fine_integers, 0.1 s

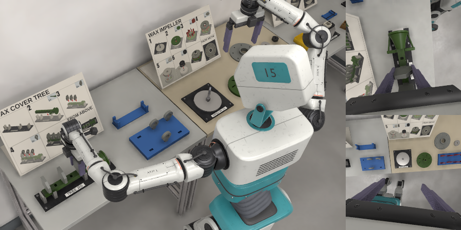R 435 -147 466, 0 0 -100, 0 -100 0, 128. L 381 601 97, 0 0 -100, -98 -22 0, 54. Base. Camera -619 803 1631, 54 -34 -77, -46 -89 7
43538,-14677,46625,-31414,0,-2,12800,38110,60146,9717,-24474,19628,39,5393,0,0,0

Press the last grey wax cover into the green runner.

43540,-14676,46651,-31414,-1,-2,12800,38107,60143,10117,-24447,19608,32,4440,-26,-1,3
